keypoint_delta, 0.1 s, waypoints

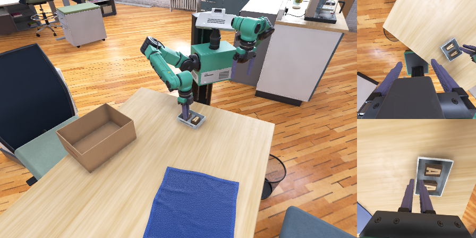R 39 749 860, 6 100 -4, 60 0 80, 13. L 309 532 932, 0 100 0, -94 0 -34, 80. Camera 1551, 0 67 75, 100 0 0

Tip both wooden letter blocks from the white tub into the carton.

R502536498500500500500500500 L500499500499500500499501500
